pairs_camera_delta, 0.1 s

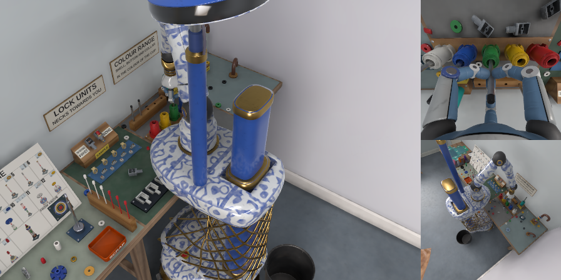R -172 -190 1913, 0 69 72, -91 30 -29, 4, tips 0 -11 131, 10 5 132, -8 4 132. Base. Camera 1376, 0 -69 -72

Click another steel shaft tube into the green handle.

position x=+0 y=+0 z=+0 grip=+5 thumb thumb_x=+0 thumb_y=-3 thumb_z=+0 index index_x=+3 index_y=+1 index_z=+0 middle middle_x=-3 middle_y=+1 middle_z=+0 | base forward=+0 left=+0 turn_left=+0.0
